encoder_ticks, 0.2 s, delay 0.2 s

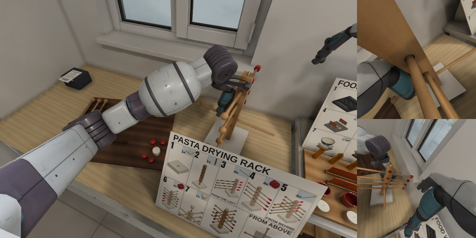R joints 95 61 -53 106 86 -76 3, 715 -286 423, 0 0 -100, 78 62 0, 119, tips 21 -14 152, 30 130 153, 6 130 155. L joints 74 23 -52 99 40 -92 37, 734 -1 169, -20 6 -98, -93 29 21, 9, tips 21 -42 153, 34 -71 154, 9 -70 154. Torso joints 484. Base. Head 17 48. Camera 189 23 686, 64 19 -74, 29 -96 0
3126,2745,1449,3252,3026,1185,2077,119,21,-14,152,30,130,153,6,130,155,2884,2309,1460,3174,2503,997,2464,9,21,-42,153,34,-71,154,9,-70,154,484,0,0,2048,2237,2592

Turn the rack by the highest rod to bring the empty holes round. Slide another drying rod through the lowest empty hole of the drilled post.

3126,2745,1449,3252,3026,1185,2077,119,22,-13,152,30,130,154,5,130,155,2884,2310,1460,3174,2504,998,2464,15,21,-39,153,34,-75,154,9,-73,154,484,0,0,2048,2237,2592
